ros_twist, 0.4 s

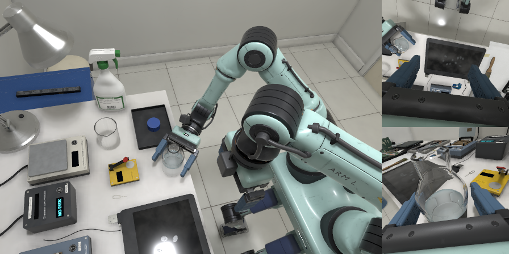R 377 -212 55, 69 69 -22, 71 -71 0, 94. L 296 -24 327, 0 0 -100, 0 100 0, 94. Camera 478 134 814, -23 -51 -83, -96 27 10

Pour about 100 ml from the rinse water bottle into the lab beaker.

right_twist: {linear: {x: 0.000, y: 0.001, z: 0.000}, angular: {x: 0.00, y: 0.00, z: 0.00}}
right_gripper: {position: 0.063}
left_twist: {linear: {x: 0.000, y: 0.000, z: 0.000}, angular: {x: 0.00, y: 0.00, z: 0.00}}
left_gripper: {position: 0.094}
